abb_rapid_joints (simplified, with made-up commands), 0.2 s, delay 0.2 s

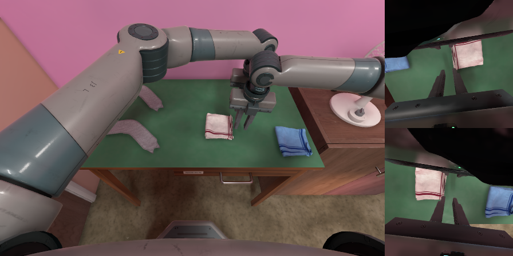R joints 82 43 -92 122 78 -87 88, 517 -185 180, 5 -1 -100, -15 -99 0, 24. L joints 89 -14 -101 58 97 -82 -117, 605 -198 179, -5 1 -100, 15 99 0, 24. Torso joints 690. Base. Head 0 54. Camera 129 -2 709, 58 0 -82, 0 -100 0
T_ROB_R: MoveAbsJ [82.4,42.6,-92.1,121.6,78.1,-86.7,88.0], v10, fine, tool0;
T_ROB_R: g_MoveTo 24.0;
T_ROB_L: MoveAbsJ [88.7,-13.8,-101.0,58.2,97.0,-81.6,-117.3], v10, fine, tool0;
T_ROB_L: g_MoveTo 23.8;
Set_torso [689.8];
Set_base [0.0,0.0,0.0];
Set_head [0.1,54.4];

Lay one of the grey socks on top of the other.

T_ROB_R: MoveAbsJ [82.6,42.3,-92.0,121.6,78.3,-86.9,88.2], v10, fine, tool0;
T_ROB_L: MoveAbsJ [89.6,-13.7,-102.2,58.6,98.5,-80.8,-117.3], v30, fine, tool0;
Set_torso [687.4];
